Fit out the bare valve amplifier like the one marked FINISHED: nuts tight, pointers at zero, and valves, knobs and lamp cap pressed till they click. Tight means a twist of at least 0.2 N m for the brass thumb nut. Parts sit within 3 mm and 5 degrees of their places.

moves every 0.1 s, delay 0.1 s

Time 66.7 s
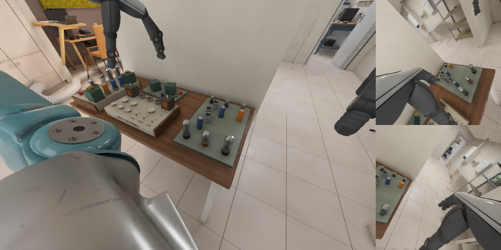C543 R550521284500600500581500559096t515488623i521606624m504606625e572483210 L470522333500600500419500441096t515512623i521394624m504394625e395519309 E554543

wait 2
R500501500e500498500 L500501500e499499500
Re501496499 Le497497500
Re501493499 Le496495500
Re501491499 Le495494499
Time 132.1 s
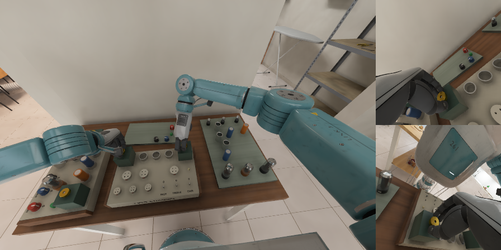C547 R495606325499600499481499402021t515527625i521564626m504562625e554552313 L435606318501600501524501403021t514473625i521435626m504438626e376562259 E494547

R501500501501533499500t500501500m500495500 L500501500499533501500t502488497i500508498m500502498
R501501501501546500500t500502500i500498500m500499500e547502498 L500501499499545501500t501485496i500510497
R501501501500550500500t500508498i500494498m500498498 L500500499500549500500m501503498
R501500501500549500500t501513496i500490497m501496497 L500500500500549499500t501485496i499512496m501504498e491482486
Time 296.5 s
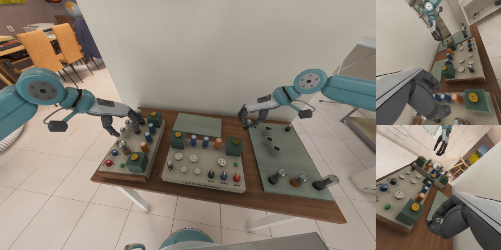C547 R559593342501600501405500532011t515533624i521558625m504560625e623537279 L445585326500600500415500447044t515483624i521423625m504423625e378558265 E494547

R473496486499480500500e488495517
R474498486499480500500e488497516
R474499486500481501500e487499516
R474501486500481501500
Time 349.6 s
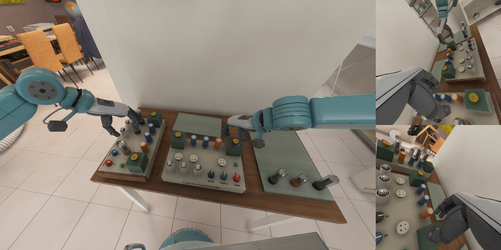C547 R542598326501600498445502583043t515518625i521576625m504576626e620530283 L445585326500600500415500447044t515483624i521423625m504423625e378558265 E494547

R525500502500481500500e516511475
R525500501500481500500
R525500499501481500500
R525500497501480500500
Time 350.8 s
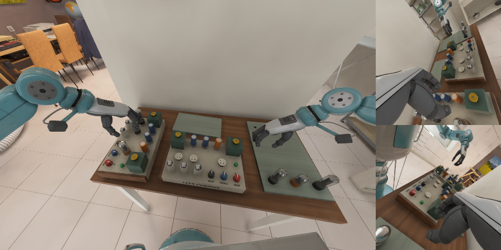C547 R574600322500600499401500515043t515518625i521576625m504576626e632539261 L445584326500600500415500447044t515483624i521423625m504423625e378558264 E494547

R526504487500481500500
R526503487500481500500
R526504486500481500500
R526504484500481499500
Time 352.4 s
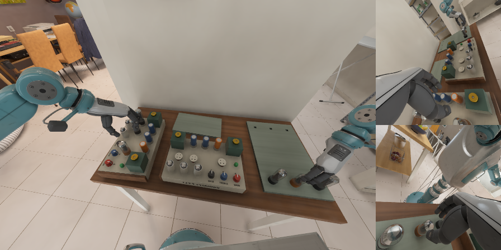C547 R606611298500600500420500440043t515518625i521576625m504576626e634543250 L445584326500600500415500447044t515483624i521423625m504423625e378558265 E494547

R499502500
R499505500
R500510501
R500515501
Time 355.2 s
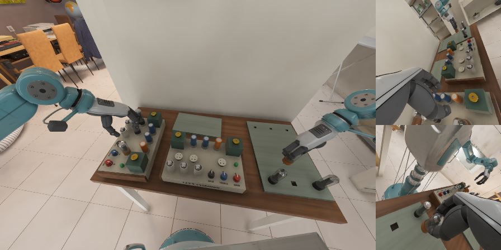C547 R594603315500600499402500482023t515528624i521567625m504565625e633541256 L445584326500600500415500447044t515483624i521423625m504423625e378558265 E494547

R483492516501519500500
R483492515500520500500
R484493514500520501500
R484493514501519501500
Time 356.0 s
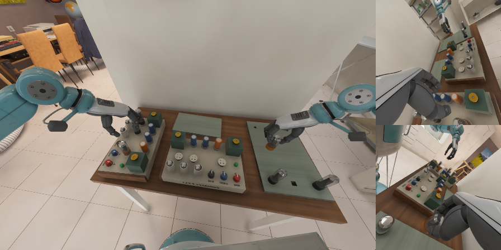C547 R581597326501600500406501535023t515528624i521566625m504565625e633540256 L445584326500600500415500447044t515483624i521423625m504423625e378558265 E494547

R484493510501519501500
R484492508500519501500
R484492507500520500500
R484492507500520500500
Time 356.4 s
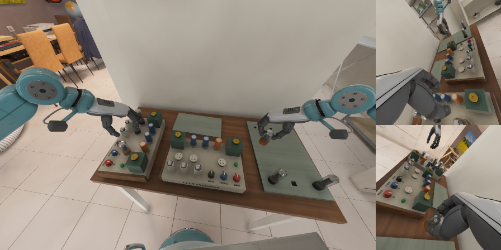C547 R574594329500600500419500559023t515528624i521566625m504565625e633540256 L445584326500600500415500447044t515483624i521423625m504423625e378558265 E494547

R484492506500520501500
R485493505500520501500e498493508 Le500500500
R485493504500520500500
R485492504500520500500
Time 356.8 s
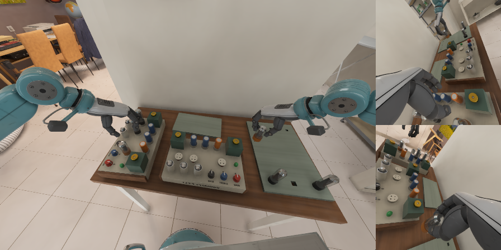C547 R568591332500600500440500580023t515528624i521566625m504565625e632538260 L445584326499600500415500447044t515483624i521423625m504423625e378558265 E494547

R484493502500520500500
R484493501500519500500
R485493501500519500500
R485494500500520501500
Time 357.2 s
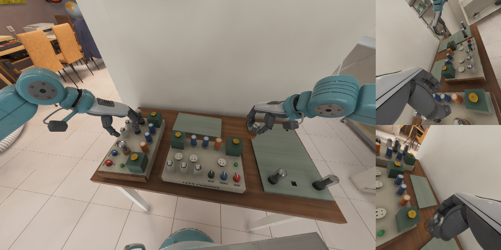C547 R561588333501600500464500593023t515528624i521566625m504565625e630535266 L445585326499600500415500447044t515483624i521423625m504423625e378558265 E494547

R485496499500520501500
R485498498500520500500
R485499498500520500500
R484500497500520500500
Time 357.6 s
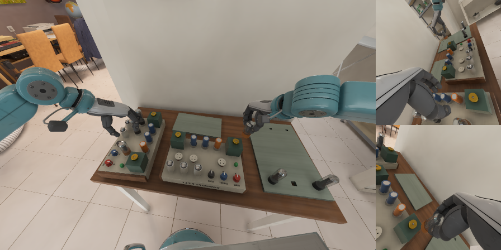C547 R555586332500600500493500600023t515528624i521566625m504565625e625531276 L445585326499600500415500447044t515483624i521423625m504423625e378558265 E494547

R485500496500520500500e476487529
R485500495500519500500
R485500494500519500500
R485500493500520500500
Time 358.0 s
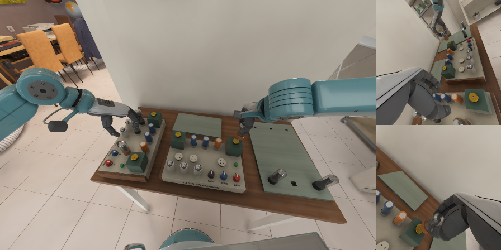C547 R549586331500600500521500598023t515528624i521566625m504565625e616527287 L445585326499600500415500447044t515483624i521423625m504423625e378558265 E494547

R486500492500520500500
R486500491500519500500
R486502490499519500500
R485505490499520500500e467495521
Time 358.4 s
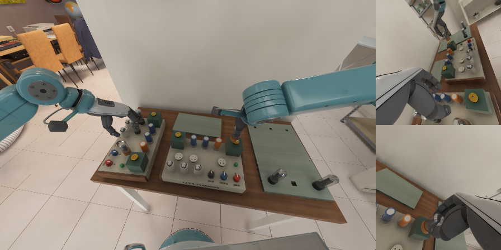C547 R543586327500600501548499588023t515528624i521566625m504565625e604525298 L445585326499600500415500447044t515483624i521423625m504423625e378558265 E494547

R485511488500520500500e464490518 Le500499501
R487517486500519500500e462487515
R488524485500518500500e464496515
R490531485500516500500e470512515
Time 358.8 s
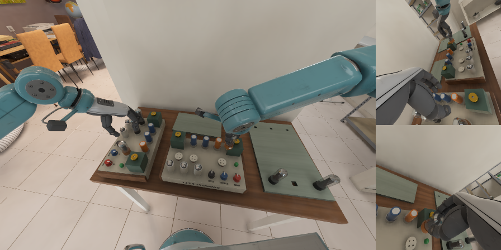C547 R536592320500600500573500569023t515528624i521566625m504565625e586520307 L445584325499600500415500447044t515483624i521423625m504423625e378558264 E494547

R492531485500512500500e477520513
R496526488499508500500e484518508
R497515494500504500500
R499507497
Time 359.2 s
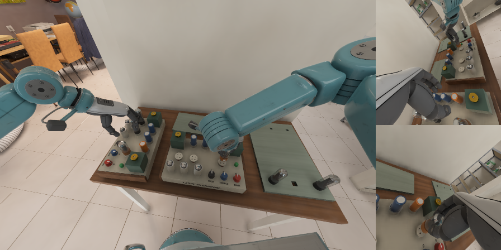C547 R534603316500600500581500559023t515528624i521566625m504565625e579527310 L445584325500600500415500447044t515483624i521423625m504423625e378558264 E494547

hold
hold
hold
R500501499
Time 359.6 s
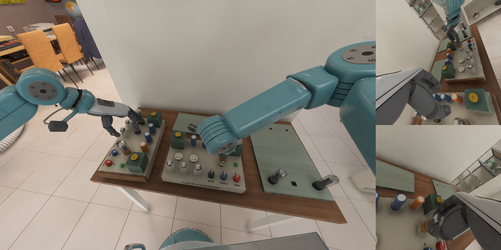C547 R534605316500600500581500559023t515528624i521566625m504565625e578528311 L445585326500600500415500447044t515483624i521423625m504423625e378558264 E494547

R500503499501501500500
R500505499
R500505499501500500500m500494498
R500505500
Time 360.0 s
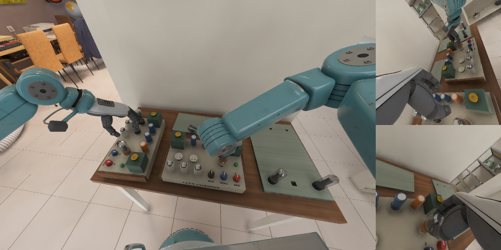C547 R534606316500600501581499558023t515528624i521566625m504565625e577529311 L445585326500600500415500447044t515483624i521423625m504423625e378558264 E494547

R500503500
hold
R500501500
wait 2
R500501500500500501500t503523492i499485495m500493497
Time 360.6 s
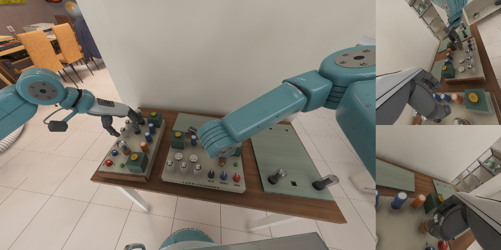C547 R534607316500600502581499558023t515528624i521566625m504565625e577530312 L445585326500600500415500447044t515483624i521423625m504423625e378558265 E494547

Rt503528490i499481494m500491497
R501502499t504529489i499481493
R501503499
R501506499
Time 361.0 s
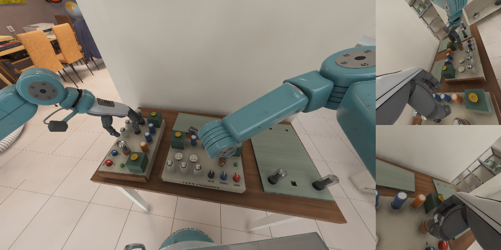C547 R534607316499600502581499558022t515528624i521566625m503565625e577530312 L445585326500600500415500447044t515483624i521423625m504423625e378558265 E494547

R501508499
R501509499
R500510499
R500511499
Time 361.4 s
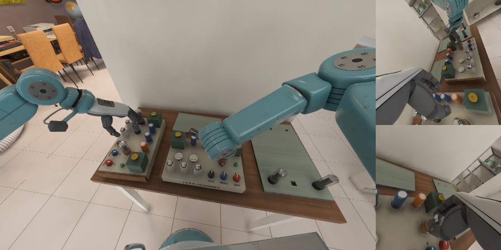C547 R534609316499600503581499558022t515529624i521567625m503565625e577532312 L445585326500600500415500447044t515483624i521423625m504423625e378558265 E494547

R501511499t503529489m501490496
hold
hold
hold
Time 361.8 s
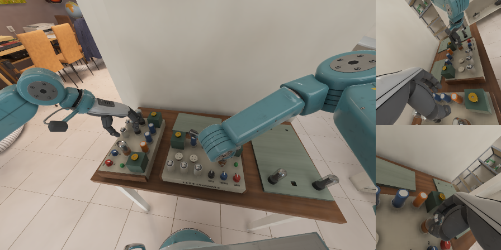C547 R534610316499600503581499558022t515529624i521567625m504564625e577532312 L445585326500600500415500447044t515483624i521423625m504423625e378558265 E494547

R501504500
R500502501500500500500t502522493i499485496m501493498
R500501501t501508498i500495499m500497499
Rt500499500i500501500m500501500
Rt500499500i500501500
Rt500499500i500502500m500502500
Rt500499500i500502500m500502500
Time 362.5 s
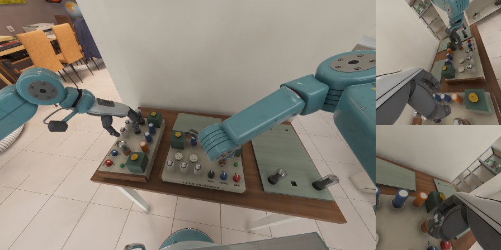C547 R534610316499600503581499558026t515526624i522569625m503566625e577532312 L445585326500600500415500447044t515483624i521423625m504423625e378558265 E494547

Rt500494500i500506500m500506500
Rt500491500i500507500m500508500
Rt500493500i500504500
Rt500497500m501503500
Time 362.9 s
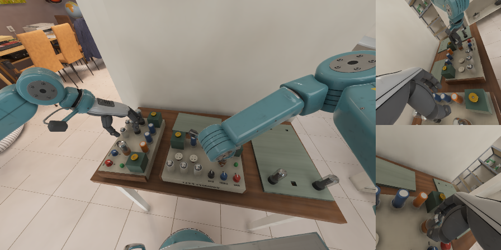C547 R534610316499600503581499558039t515520624i522575625m503573625e577532312 L445585326500600500415500447044t515483624i521423625m504423625e378558265 E494547

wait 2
R500499500
R500494500
R500487500t500499500i500501500m500501500
R501477501
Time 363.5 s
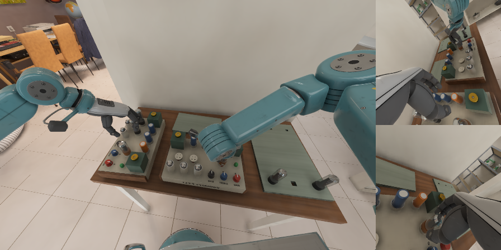C547 R534609316499600503581499558041t515519624i522575625m504575625e577532312 L445585326500600500415500447044t515483624i521423625m504423625e378558264 E494547

R502470503e506477494
R508472511500498500500m500501500e515478491 Le500502500
R516480518500496500500
R529491524499493499500
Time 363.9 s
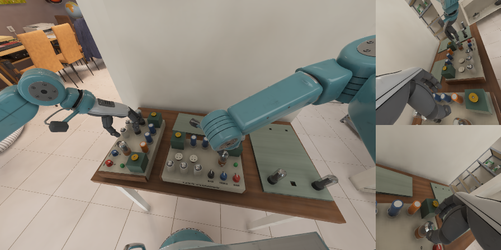C547 R536597319499600503580499560043t515518624i522576625m504576625e584523308 L445585326500600500415500447044t515483624i521423625m504423625e378559265 E494547

R538499528500491499500
R546504524500489500500
R549506518500488500500e552506466
R552507511500488500500
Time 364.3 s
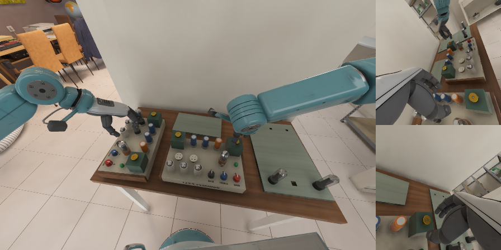C547 R550596328499600502573499569043t515518624i522576625m504576625e599523301 L445584326500600500415500447044t515483624i521423625m504423625e378558265 E494547

R552507505500488499500e553519453
R553507499500488499500e550530443
R553507494500488500500e545532435
R553506488500489500500e537527430
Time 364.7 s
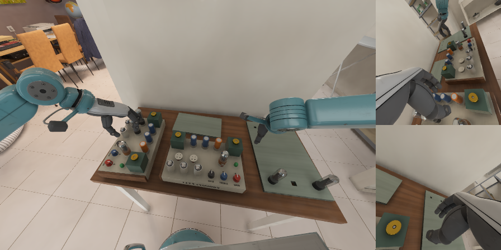C547 R572599331500600501559500580043t515518624i522576625m504576625e621531281 L445585326500600500415500447044t515483624i521423625m504423625e378558264 E494547

R551506483500489499500
R548506479500489499500
R548506476500490500500
R546506472500491500500
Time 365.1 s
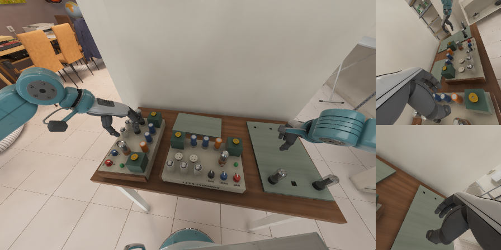C547 R596602323500600501544500590043t515518624i522576625m504576625e635545242 L445585326500600500415500447044t515483624i521423625m504423625e378558264 E494547

R545505469500491499500e492523430
R543505467500491499500
R540505465500492500500
R537505463499493500500
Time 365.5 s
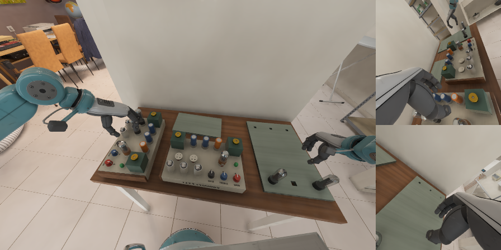C547 R614604310500600501532499595043t515518624i522576625m504576625e630552214 L445584326500600500415500447044t515483624i521423625m504423625e378558265 E494547

R532504465499494500500e482498455
R523502472500495499500e485500469
R514501481500497499500
R506501491
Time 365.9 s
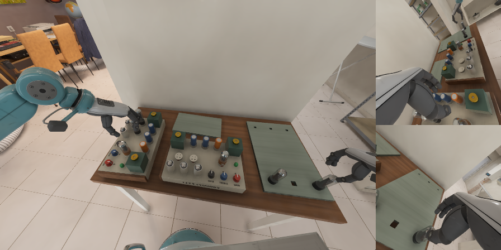C547 R626606297500600501524499597043t515518624i522576625m504576625e623551200 L445585326500600500415500447044t515483624i521423625m504423625e378558265 E494547

R502501497
hold
R500500500
hold
R499502500
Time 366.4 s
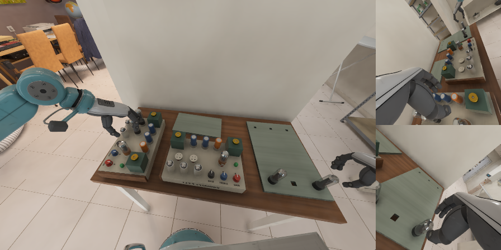C547 R627606296500600500524500597043t515518624i522576625m504576625e623551200 L445585326500600500415500447044t515483624i521423625m504423625e378558265 E494547

R499505500
R499510500
R499515500500500501500
R499519500t500505500i499495500m500495500
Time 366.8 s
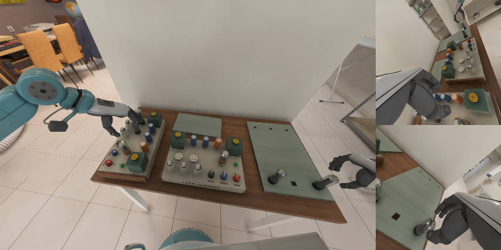C547 R627609296500600500524500597043t515518624i522576625m504576625e623552200 L445585326500600500415500447044t515483624i521423625m504423625e378558265 E494547

R500520500
R500516500t500505500i500495500m500495500e500506503
R500510500t500504500i500495500m500495500e499506501
R500505500t500504500i500495500m500495500
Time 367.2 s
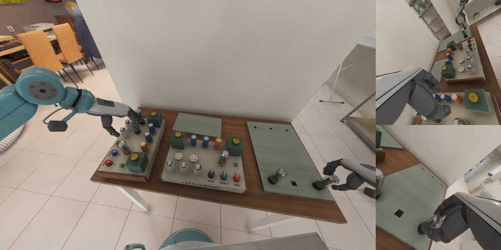C547 R626616296500600500524500597033t515522624i521571625m504571625e623553201 L445584325500600500415500447044t515483624i521423625m504423625e378558265 E494547

R500502500t500504500i500495500m500495500
Rt500504500i500495500m500495500
Rt500499500i501500500m500495500
Rt501507499i500496499m500498499
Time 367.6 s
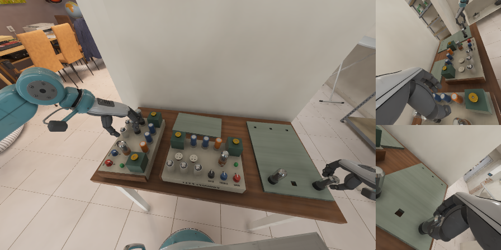C547 R626617296500600500524500597026t515525625i521566626m504566626e623554201 L445585326500600500415500447044t515483624i521423625m504423625e378558265 E494547

Rt501515496i499492497m500497498
Rt501519495i499490497m500497498
Rt501516495m500495498
R500497500t501516496i500489497m500493498
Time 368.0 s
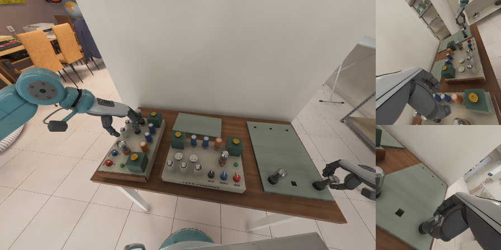C547 R626617296500600500524500597023t515527624i521565625m504566625e623554201 L445585326500600500415500447044t515483624i521423625m504423625e378558265 E494547

R500491500
R498482501500498500500
R494474501500496500500e501492498
R487471503500492500500e501492500 Le499498499
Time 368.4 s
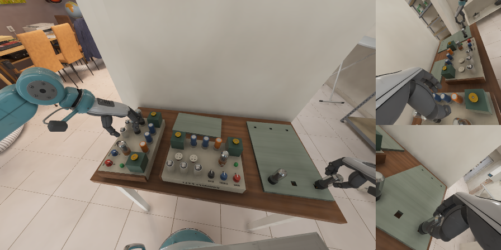C547 R626612296500600500522500598023t515527624i522565625m504565625e623552200 L445585326500600500415500447044t515483624i521423625m504423625e378558265 E494547

R481474504500487500500e503491502 Le499499500
R475477505500483500500e504491506
R472478506500482500500e505492507
R471479505500482500500e506493511
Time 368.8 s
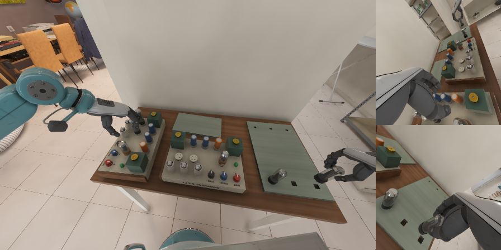C547 R617601297500600500502500600023t515527624i522565625m504565625e624549201 L445585326500600500415500447044t515483624i521423625m504423625e378558264 E494547

R471480505500481500500e507496512 Le501501501
R471479506500481501500e507498515
R471480506500481501500t502518495i499489497
R472480506500481500500t502520494i499488496
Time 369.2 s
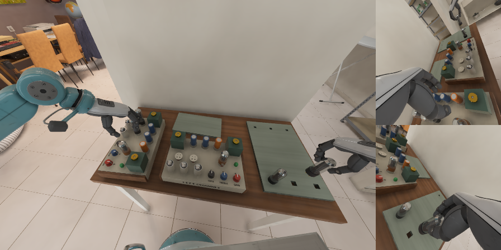C547 R605592300500600500475500597023t515527624i522565625m504565625e627546205 L445584325500600500415500447044t515483624i521423625m504423625e378558264 E494547

R472483505500481500500
R471487506500481500500m501493497
R471491507500481501500t502519494
R471494506500481501500
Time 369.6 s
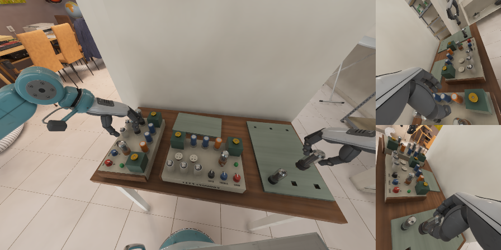C547 R591585302500600500446500584023t515527624i522565625m504565625e631544216 L445584325499600500415500447044t515483624i521423625m504423625e378558265 E494547

R471495505500481500500
R471496505500481500500
R471496506500481500500
R471496506500481501500
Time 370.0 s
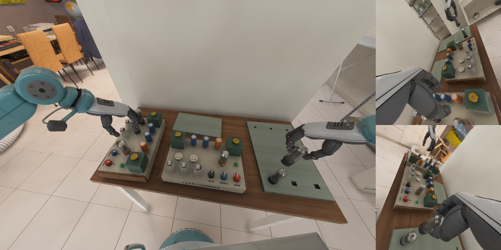C547 R581583304500600500428500569023t515527624i522565625m504565625e634543225 L445584325499600500415500447044t515483624i521423625m504423625e378558265 E494547

R471495506500481501500
R471495506500482500500
R471496506500482500500
R471496506500481500500
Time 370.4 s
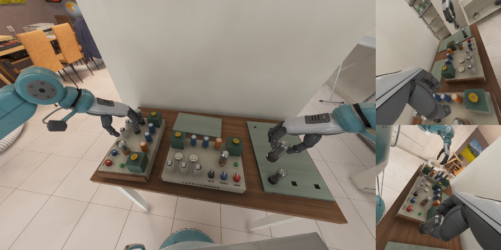C547 R567581307500600500410500544023t515527624i522565625m504565625e635540244 L445584325499600500415500447044t515483624i521423625m504423625e378558265 E494547

R471496505500481501500
R471495505500481501500
R471495506500481500500
R471496506500481500500e488490540
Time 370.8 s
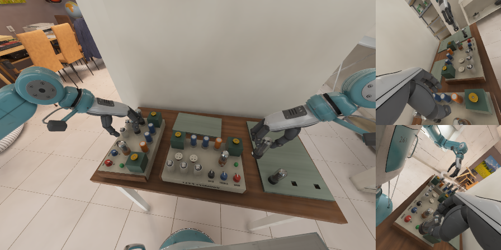C547 R555579309500600500401500517023t515527624i522565625m504565625e632538261 L445584325499600500415500447044t515483624i521423625m504423625e378558265 E494547

R471496506500482500500e486489538
R472497505501482501500
R472498505501481500500
R471498506500481500500
